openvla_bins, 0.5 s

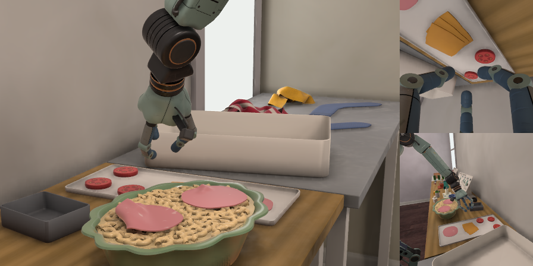R -75 21 1066, -12 69 72, -99 -12 -4, 39, tips 0 -27 147, 23 13 146, -24 14 146. Base. Camera 385, 0 -97 -23

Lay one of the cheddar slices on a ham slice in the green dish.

133 129 142 117 182 175 69 128 128 128 128 128 128 128 128 128 128 128 128
